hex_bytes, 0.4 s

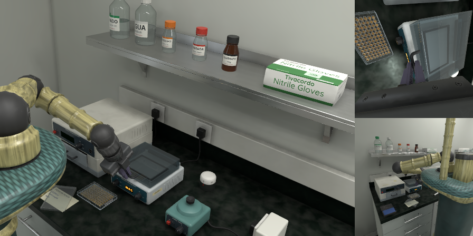R -136 781 1054, 29 89 35, 55 -45 71, 8. Camera 1796, 3 46 89, 100 -6 0

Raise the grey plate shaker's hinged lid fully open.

80382D79D7F280E7F5FEF
